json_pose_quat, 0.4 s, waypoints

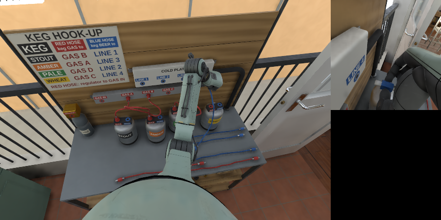R 735 -289 360, 37 1 -93, 3 -100 0, 6, tips 22 37 129, 25 70 129, 8 54 76, -14 51 68. Base. Camera 106 -7 953, 63 -5 -78, -9 -100 0
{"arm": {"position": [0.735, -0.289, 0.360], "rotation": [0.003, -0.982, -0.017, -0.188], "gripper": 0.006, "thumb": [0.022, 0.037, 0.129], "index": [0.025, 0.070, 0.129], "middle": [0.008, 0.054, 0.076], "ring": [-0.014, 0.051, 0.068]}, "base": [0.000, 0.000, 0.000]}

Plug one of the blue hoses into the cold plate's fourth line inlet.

{"arm": {"rotation": [0.003, -0.981, -0.016, -0.192], "gripper": 0.000, "thumb": [0.023, 0.043, 0.126], "index": [0.025, 0.067, 0.129], "middle": [0.008, 0.053, 0.076], "ring": [-0.014, 0.052, 0.067]}}
